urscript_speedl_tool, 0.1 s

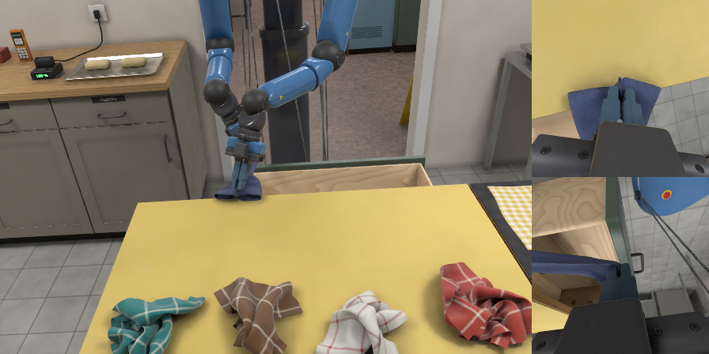R -76 722 1278, 47 88 -4, 2 4 100, 3. L -125 706 1071, -27 87 -42, -92 -11 38, 7. Base. Camera 1547, -4 54 84, 100 7 0

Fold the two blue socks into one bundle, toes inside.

speedl(in_tool([0.000, 0.000, 0.000, 0.00, 0.00, 0.00]), a=5) # right
rq_move(255) # right
speedl(in_tool([0.000, 0.000, 0.000, 0.00, 0.00, 0.00]), a=5) # left
rq_move(237) # left
set_base([0.000, 0.000, 0.00])
